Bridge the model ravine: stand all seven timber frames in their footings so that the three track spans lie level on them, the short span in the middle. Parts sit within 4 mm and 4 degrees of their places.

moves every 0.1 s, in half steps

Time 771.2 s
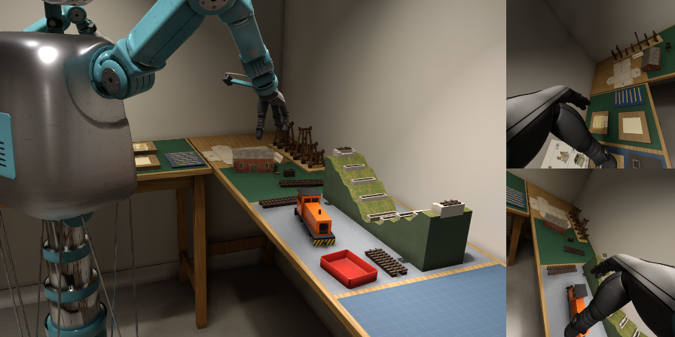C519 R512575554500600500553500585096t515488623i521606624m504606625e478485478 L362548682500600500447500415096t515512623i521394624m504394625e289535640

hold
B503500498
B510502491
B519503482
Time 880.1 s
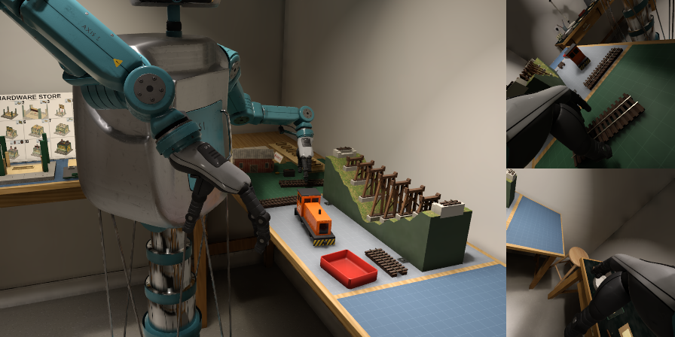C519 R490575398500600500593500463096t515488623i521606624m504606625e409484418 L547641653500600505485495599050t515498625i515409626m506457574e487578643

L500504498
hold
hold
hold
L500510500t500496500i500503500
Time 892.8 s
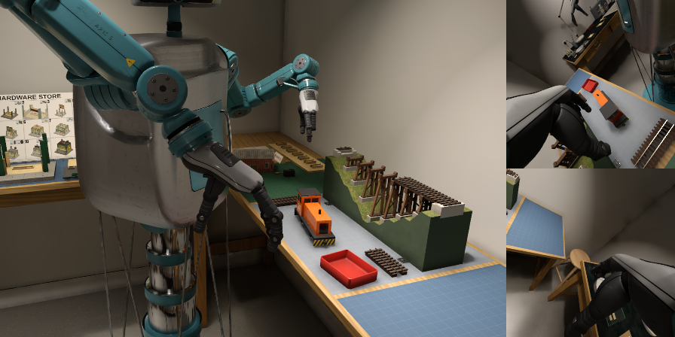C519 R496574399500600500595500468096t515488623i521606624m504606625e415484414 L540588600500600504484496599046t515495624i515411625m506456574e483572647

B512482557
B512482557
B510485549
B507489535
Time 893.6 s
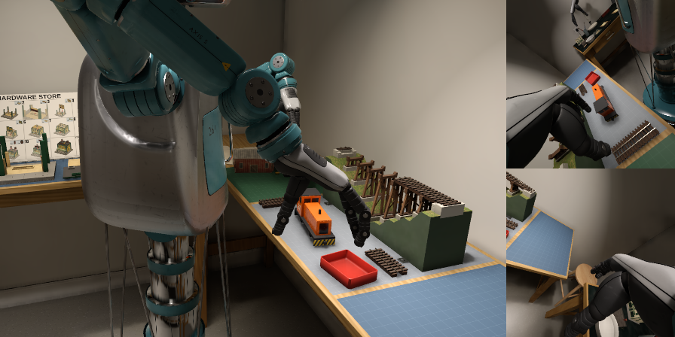C519 R524574401500600500599500487096t515488623i521606624m504606625e441484401 L528588608499600504465496593046t515495624i515411625m506456574e463572642

hold
hold
hold
hold
L500516500
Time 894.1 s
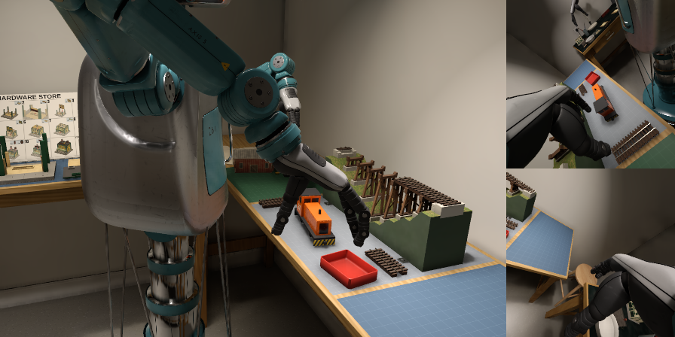C519 R524574401500600500599500487096t515488623i521606624m504606625e441484401 L528588608499600504465496594046t515495624i515411625m506456574e463572642

L500536500
L500568500
L500596500
L500610500
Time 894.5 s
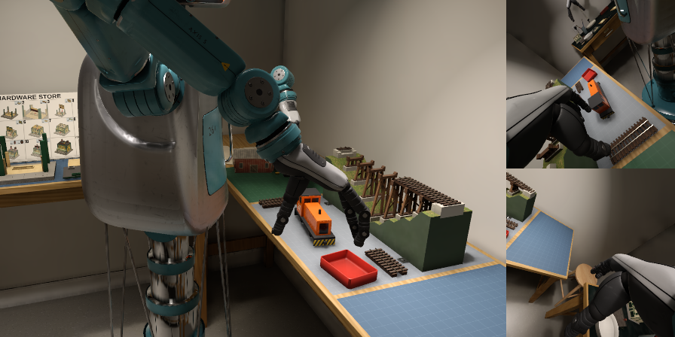C519 R524575401500600500599500487096t515488623i521606624m504606625e441484401 L528601608499600504465496594046t515495624i515411625m506456574e459577639

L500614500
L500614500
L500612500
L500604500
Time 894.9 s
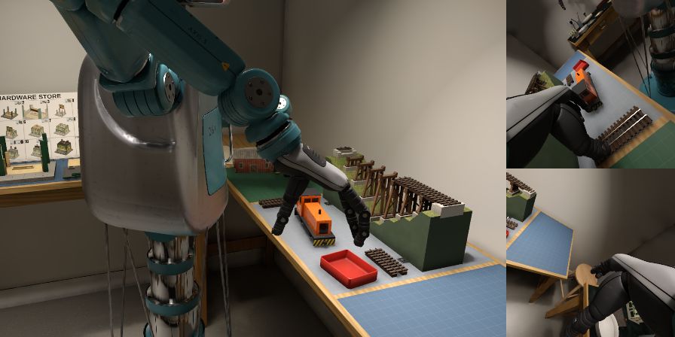C519 R524575401500600500599500487096t515488623i521606624m504606625e441484401 L528625608499600504465496594046t515495624i515411625m506456574e454583633

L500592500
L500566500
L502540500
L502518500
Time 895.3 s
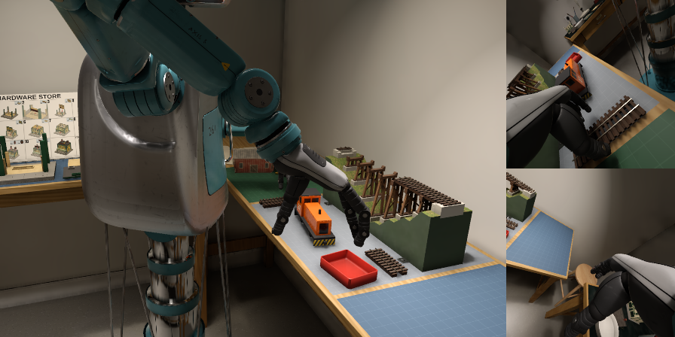C519 R524575401500600500599500487096t515488623i521606624m504606625e441484401 L528639608499600504465496594046t515495624i515411625m506456574e453587629

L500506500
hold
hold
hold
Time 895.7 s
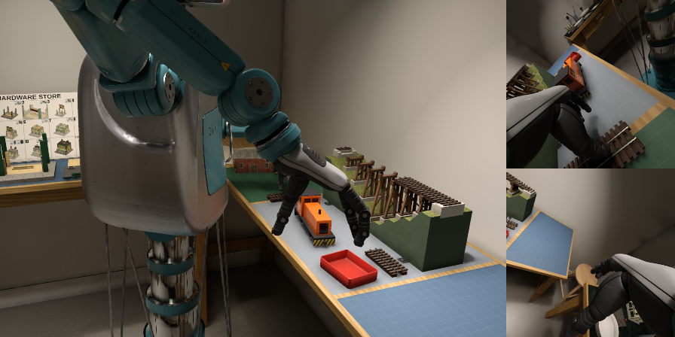C519 R524575401500600500599500487096t515488623i521606624m504606625e441484401 L528641608499600504465496594046t515495624i515411625m506456574e453587629

hold
hold
L501492512
L507482529
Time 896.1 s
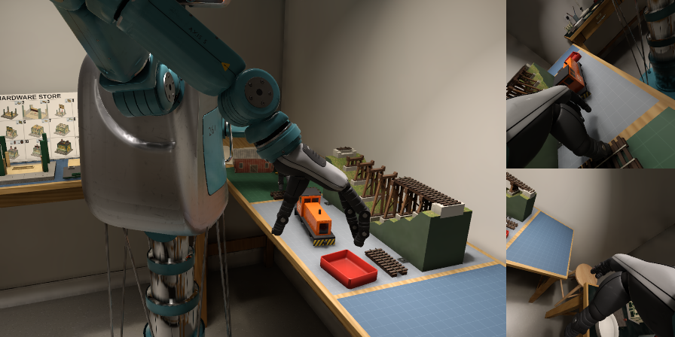C519 R524575401500600500599500487096t515488623i521606624m504606625e441484401 L529640609499600504465496594046t515495624i515411625m506456574e453587629

L526472550
L547472562
L549492564500502500500
L537516557
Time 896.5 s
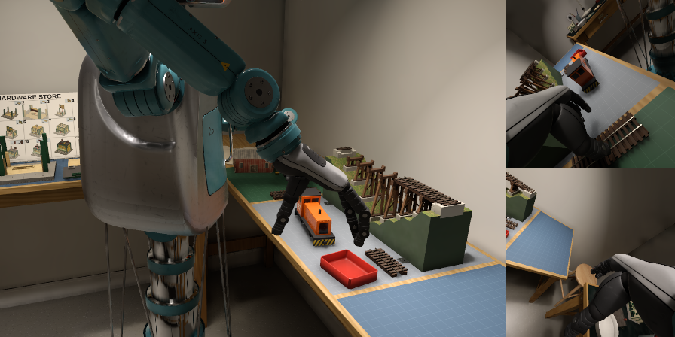C519 R524575401500600500599500487096t515488623i521606624m504606625e441484401 L536636620499600504465496594046t515495624i515411625m506456574e462583634

L519526539
L506524521
L499514508
hold
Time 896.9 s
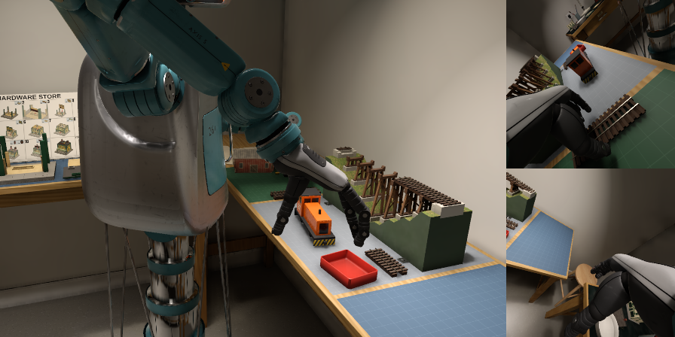C519 R524575401500600500599500487096t515488623i521606624m504606625e441484401 L538641626499600504466496594046t515495624i515411625m506456574e466583634

hold
L500500500
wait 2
L502512502t500496500i500505500
L502522504
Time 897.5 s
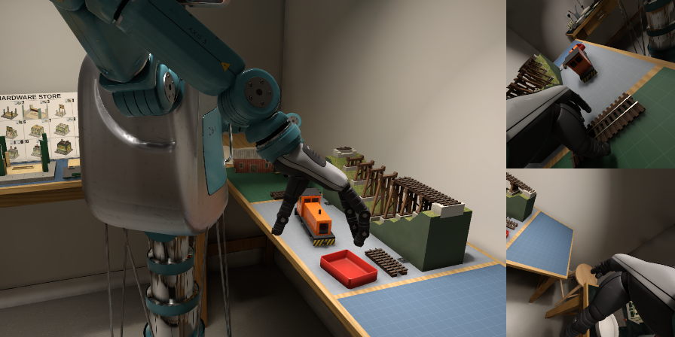C519 R524575401500600500599500487096t515488623i521606624m504606625e441484401 L539642626499600504466496594043t515493624i515414625m506456574e466584634

L502528504t500496500i500505500
L500526502t500496500i500505500
L500520500t500496500i500505500
L500512500t500496500i500505500
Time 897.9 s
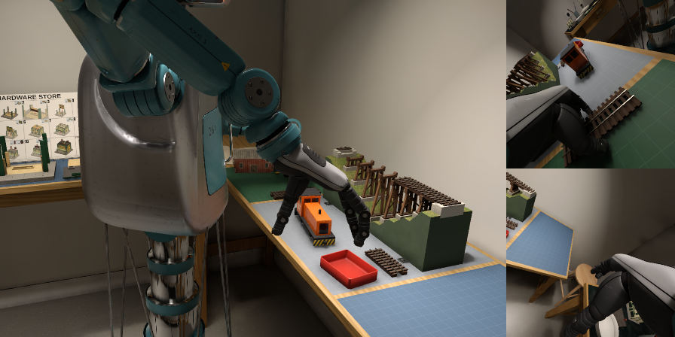C519 R524575401500600500599500487096t515488623i521606624m504606625e441484401 L539647627499600504466496594036t515489624i515419625m506456574e467585632

Lt500497500i500505500
Lt500497500i500505500
Lt500496500i500505500
Lt500498500i500503500
Lt501494499i501506499m500500498
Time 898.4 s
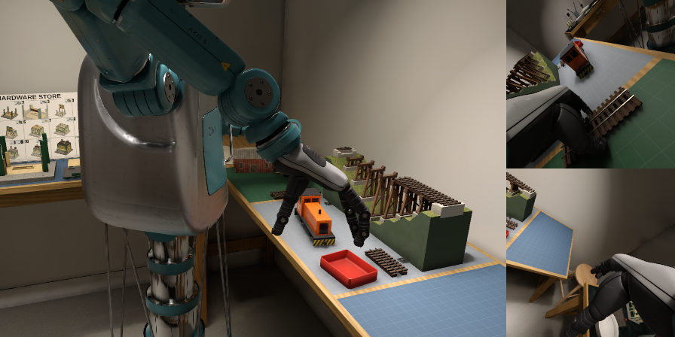C519 R524575401500600500599500487096t515488623i521606624m504606625e441484401 L539647627499600504466496594032t515486625i514422625m506456574e467585632

Lt501493499i502508499m500500497
Lt500492499i501509499m500500497
Lt500492499i501508499m500500497
Lm500500497
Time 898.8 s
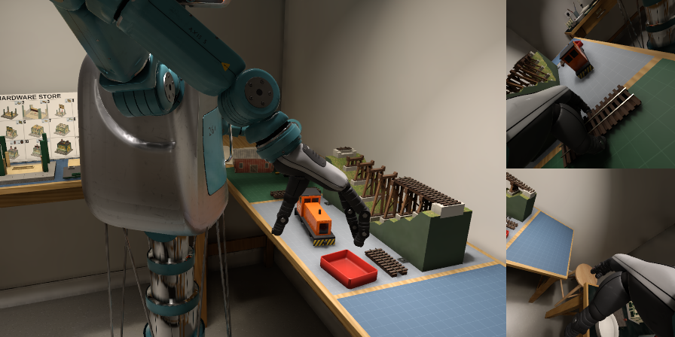C519 R524575401500600500599500487096t515488623i521606624m504606625e441484401 L539647627499600504466496594029t515484624i515425625m506456570e467585632

Lm500500497
L500498500m500500497
L500486500500496500500
L502470498502492498500i500508499m500500497
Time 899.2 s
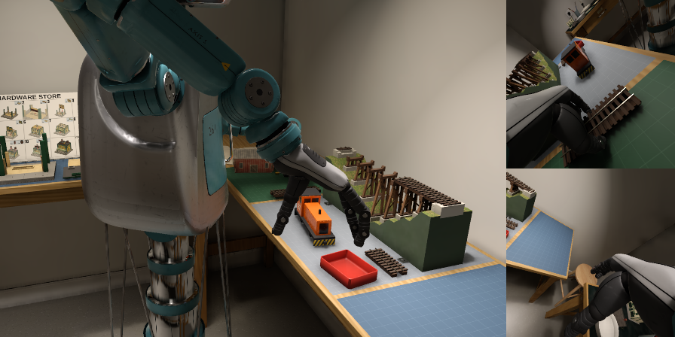C519 R524575401500600500599500487096t515488623i521606624m504606625e441484401 L539646627499600504465496593029t515484624i515425625m506456567e467585632

L505450491502482500500
L508436485502470500500m500500497
L510428483502464500500e474498501
L512426481500462502500
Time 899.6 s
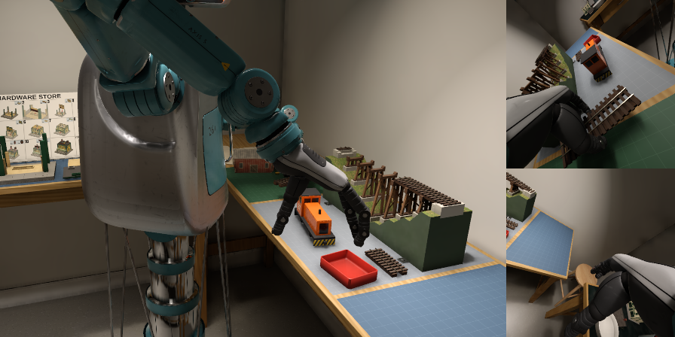C519 R524574401500600500599500487096t515488623i521606624m504606625e441484401 L540632624498600506445494583029t515484624i515425625m506456564e462584634

L515426480500460502500m500499499
L515426478502460502500
L515428476502462502500
L519428474500462502500
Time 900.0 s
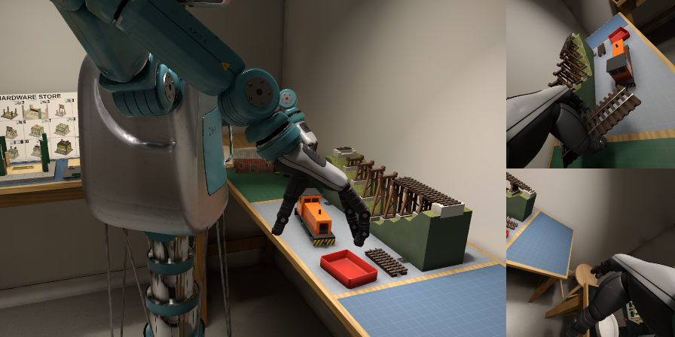C519 R524575401500600500599500487096t515488623i521606624m504606625e441484401 L543616619495600506424492564029t515484624i515425625m506455563e460583634

L523430473500462502500
L528434471502460502500
L534438468502460502500
L540442467500462502500e558492503
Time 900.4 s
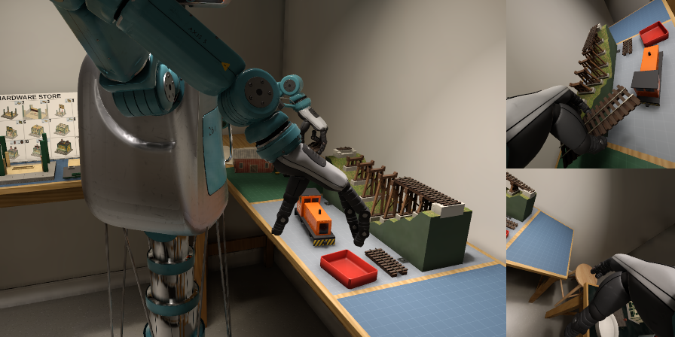C519 R524574401500600500599500487096t515488623i521606624m504606625e441484401 L550602613492600505409490540029t515484624i515425625m506455563e467581636

L547448465498462502500
L554456466498460502500
L562466467500460502500
L568478470500462502500
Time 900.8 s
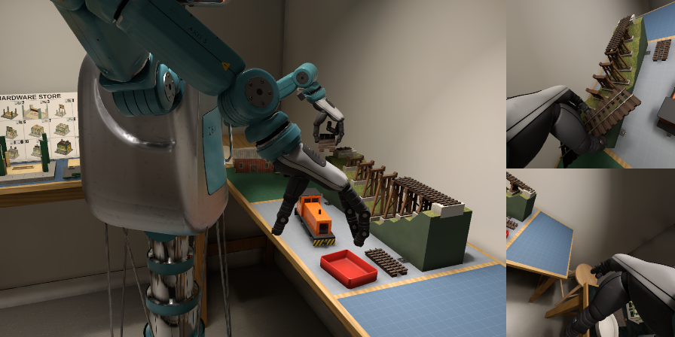C519 R524575401500600500599500487096t515488623i521606624m504606625e441484401 L562594605489599502401489512029t515484624i515425625m506455563e483578636

L572488474500462502500
L575498481500462502500
L576506485500462502500
L574514491500462500500
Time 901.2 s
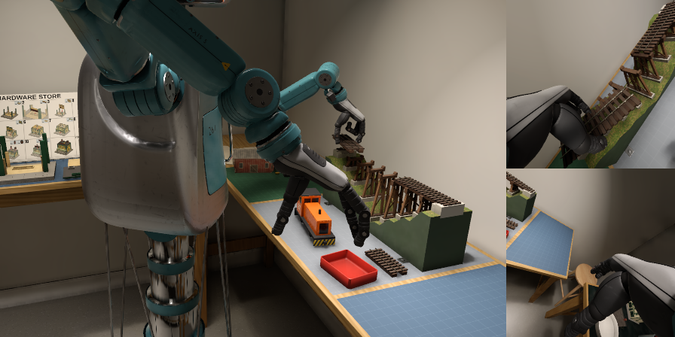C519 R524575401500600500599500487096t515488623i521606624m504606625e441484401 L577594602486599499402486484029t515484624i515425625m506455563e500577628

L566522500500464500500
L554526505500470500500
L534526506498480500500
L517522506498490500500
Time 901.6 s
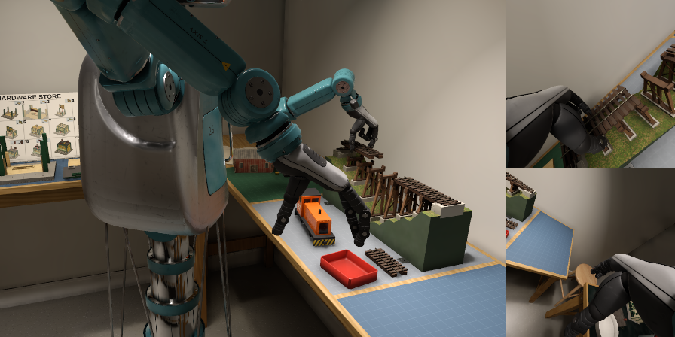C519 R524575401500600500599500487096t515488623i521606624m504606625e441484401 L587599602486599495407485466029t515484624i515425625m506455563e509577620

L506512503500496498500
hold
hold
hold
hold
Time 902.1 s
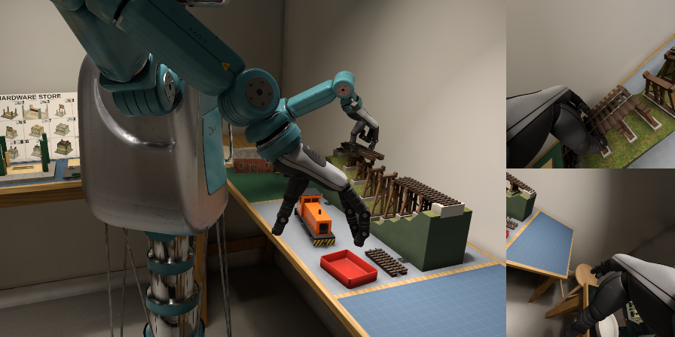C519 R524575401500600500599500487096t515488623i521606624m504606625e441484401 L588600602487599496407487465029t515484624i515425625m506455563e508578620

L500502502
L498504502
L498508500
L498510500
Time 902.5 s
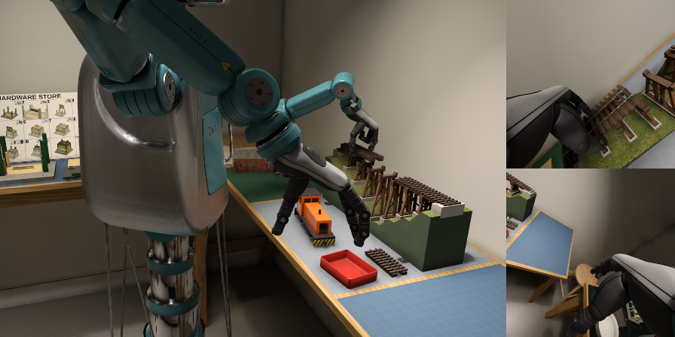C519 R524575401500600500599500487096t515488623i521606624m504606625e441484401 L587601603487599496407487465029t515484624i515425625m506455563e508578620

L500512500
L500512500
L500512500
L500512500
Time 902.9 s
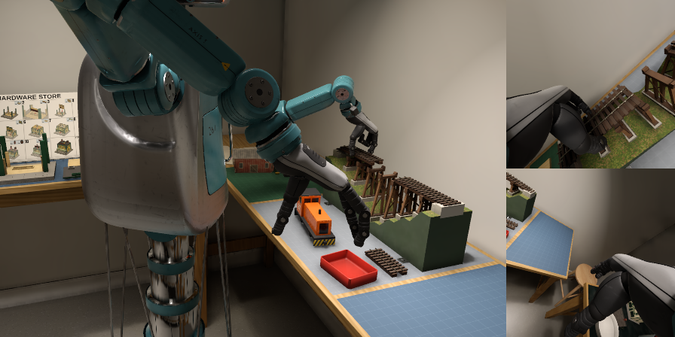C519 R524575401500600500599500487096t515488623i521606624m504606625e441484401 L587604603487599496407487465029t515484624i515425625m506455563e507579620

L500512500
L500512500
L500510500
L500508500
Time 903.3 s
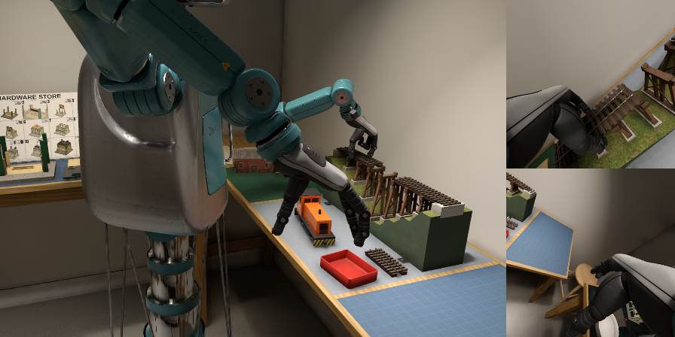C519 R524575401500600500599500487096t515488623i521606624m504606625e441484401 L587606603487599496407486465029t515484624i515425625m506455563e506580620

L500506502
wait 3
Lt500495500i501505500
L500502500t500499500i500501500
Lt500501500i500499500
L500502500500500502500t500501500i500498500
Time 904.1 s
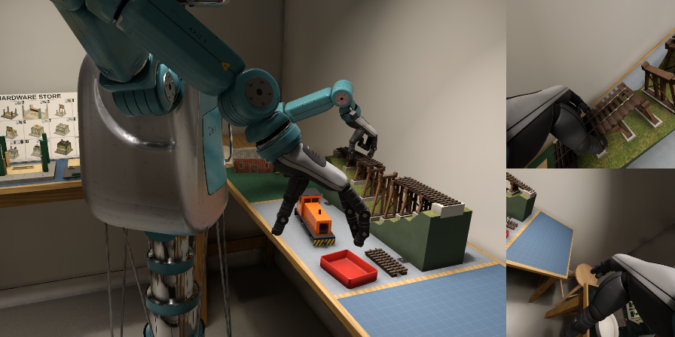C519 R524575401500600500599500487096t515488623i521606624m504606625e441484401 L587607603487599496407487465031t515485624i515424625m506455563e506580620

Lt500502500i500498500
Lt500503500i500497500
Lt500507500i500492500m500501503
L500494500t500508500i500490500m500501507
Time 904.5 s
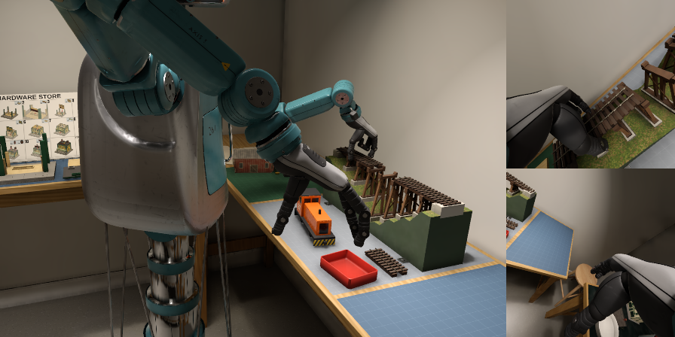C519 R524575401500600500599500487096t515488623i521606624m504606625e441484401 L587607603486599496407486465037t515489624i515419625m506456564e506580620

L500480500i500492500m500502507
L498466496502498498500m500500506
L497454477m500500505
L495450455500500498500
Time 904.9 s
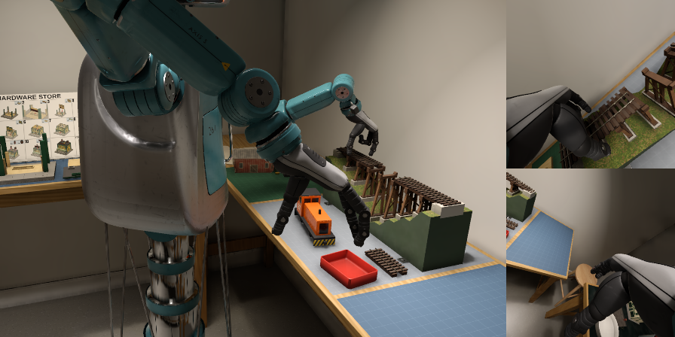C519 R524574401500600500599500487096t515488623i521606624m504606625e441484401 L587601601487599496408487464046t515495624i515412625m506457572e508579619

L493456425
L488472402500500498500
L485490389502500498500
L485504387502500498500
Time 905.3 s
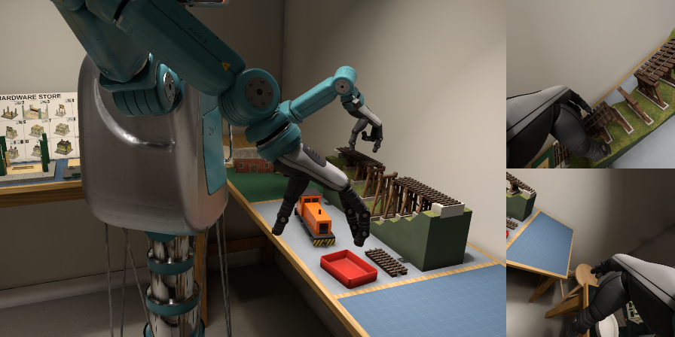C519 R524575401500600500599500487096t515488623i521606624m504606625e441484401 L585594582489599497407489464046t515495624i515412625m506457574e514580610

L485514387500500498500
L487522388500500496500
L489528390
L491532392500500498500
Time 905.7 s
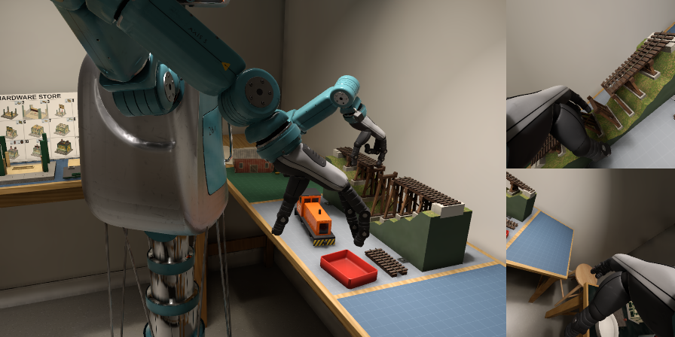C519 R524575401500600500599500487096t515488623i521606624m504606625e441484401 L582598561491600498407491464046t515495624i515412625m506457574e518584596

L493536392500500498500
L497540393500502496500e508506434
L501544393e513494443
L504548398500500498500e513490439
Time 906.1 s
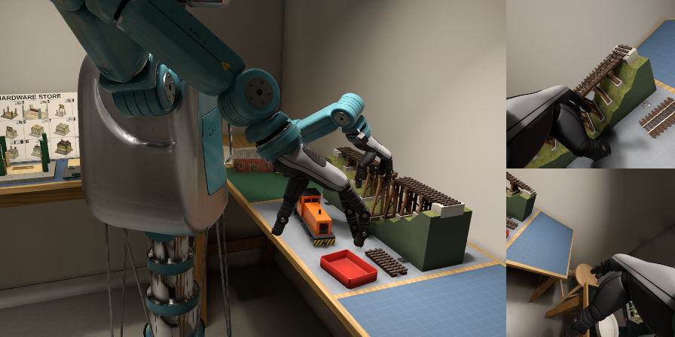C519 R524575401500600500599500487096t515488623i521606624m504606625e441484401 L581607536493600499407493465046t515495624i515412625m506457574e520585581

L510554402
L513564409498500496500
L513580427
L512594449500500496500
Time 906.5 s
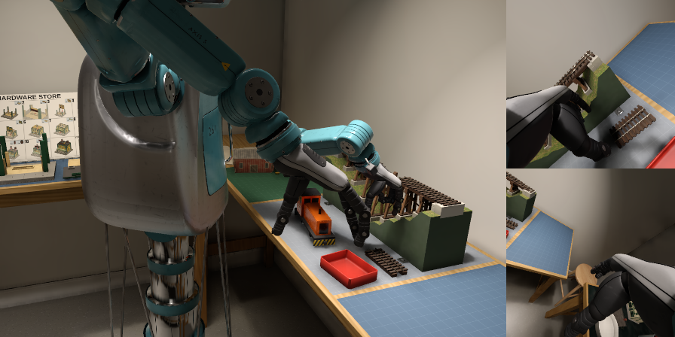C519 R524575401500600500599500487096t515488623i521606624m504606625e441484401 L584618518494600499407494464046t515495624i515412625m506457574e519584567

L509598475e487506472
L503590492e495504493
L500568500e498502502
L500542502
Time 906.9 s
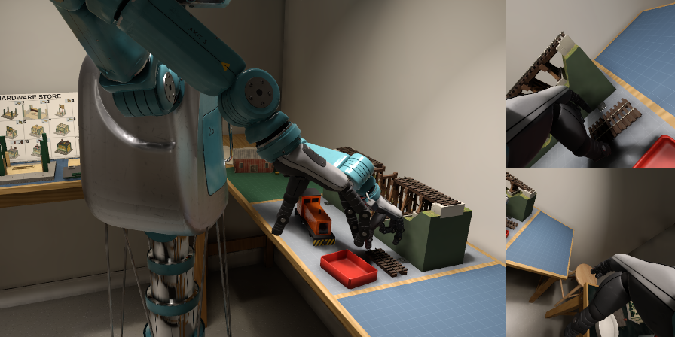C519 R524575401500600500599500487096t515488623i521606624m504606625e441484401 L585639514496600500407496464046t515495624i515412625m506457574e518584563

L500520502
hold
hold
hold
hold
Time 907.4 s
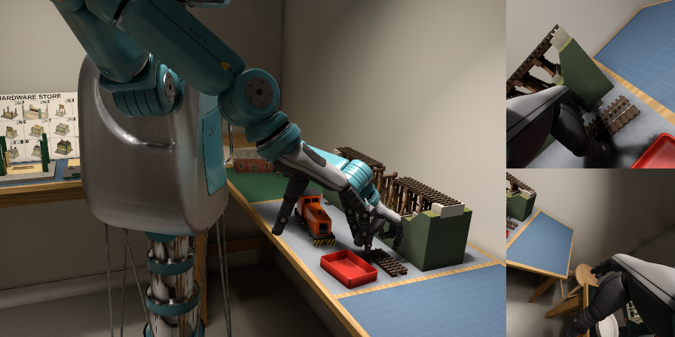C519 R524575401500600500599500487096t515488623i521606624m504606625e441484401 L585641514496600499407496464046t515495624i515412625m506457574e518585562

L500510500t500494500i500505500
L500520500e502496498
L500526500i500505500e504494498
L502526500t500496500i500505500e504496498
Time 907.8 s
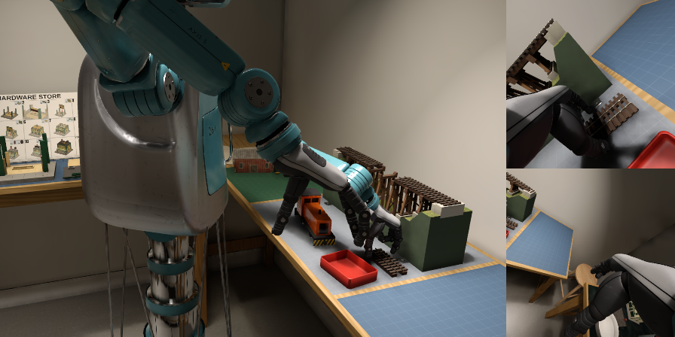C519 R524575401500600500599500487096t515488623i521606624m504606625e441484401 L585645514496600499407496464039t515490624i515416625m506457574e518584562

L500520500t500496500i500505500e504496498
L500510500i500505500e504496500
Lt500496500i500505500e502496502
L500502500i500505500
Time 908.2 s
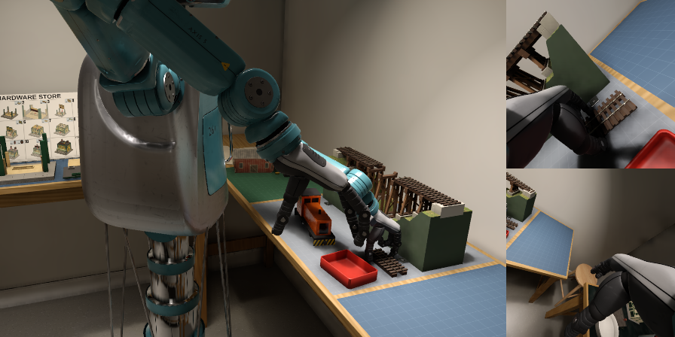C519 R524574401500600500599500487096t515488623i521606624m504606625e441484401 L585647514496600499407496464032t515487624i515421625m506457574e519583562

Lt500499500i500501500
Lt501496500i501505500m500500499
Lt501493499i502508499m500500497
Li501508499
